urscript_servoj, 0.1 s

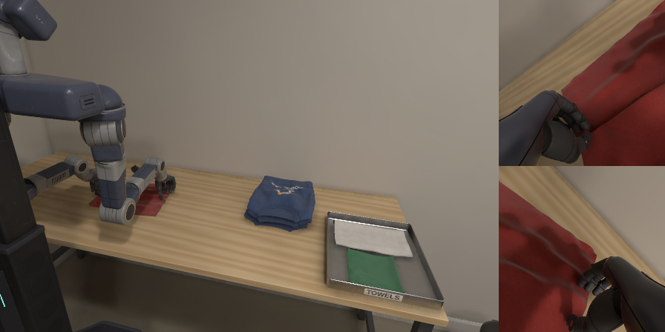R joints -27 12 22 83 0 -57 -7, 525 -116 18, 1 0 -100, 98 20 1, 44, tips 15 17 124, 21 76 126, 4 76 125, -13 77 122, -28 79 109. L joints 41 -8 -46 98 -18 -56 20, 446 170 14, 2 0 -100, -98 -21 -2, 2, tips 15 -41 122, 21 -57 124, 4 -58 124, -12 -55 121, -28 -57 109. Torso joints 680. Base. Camera -624 -799 734, 90 20 -40, 24 -97 4
servoj([-0.4798, 0.2145, 0.3812, 1.4438, -0.0047, -0.9904, -0.1188]) # right
rq_move(138) # right
set_thumb([0.015, 0.017, 0.124]) # right
set_index([0.021, 0.076, 0.126]) # right
set_middle([0.004, 0.076, 0.125]) # right
set_ring([-0.013, 0.077, 0.122]) # right
set_little([-0.028, 0.079, 0.109]) # right
servoj([0.7118, -0.1394, -0.8091, 1.7143, -0.3168, -0.9834, 0.3560]) # left
rq_move(250) # left
set_thumb([0.015, -0.041, 0.122]) # left
set_index([0.021, -0.057, 0.124]) # left
set_middle([0.004, -0.058, 0.124]) # left
set_ring([-0.012, -0.055, 0.121]) # left
set_little([-0.028, -0.057, 0.109]) # left
set_torso([0.680])
set_base([0.000, 0.000, 0.0000])

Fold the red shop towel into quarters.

servoj([-0.4783, 0.2164, 0.3812, 1.4333, -0.0044, -0.9818, -0.1204]) # right
rq_move(139) # right
set_index([0.021, 0.076, 0.125]) # right
set_middle([0.004, 0.077, 0.125]) # right
set_ring([-0.013, 0.077, 0.121]) # right
servoj([0.7118, -0.1388, -0.8094, 1.7101, -0.3161, -0.9833, 0.3566]) # left
rq_move(255) # left
set_thumb([0.015, -0.044, 0.121]) # left
set_index([0.021, -0.056, 0.124]) # left
set_ring([-0.012, -0.056, 0.122]) # left
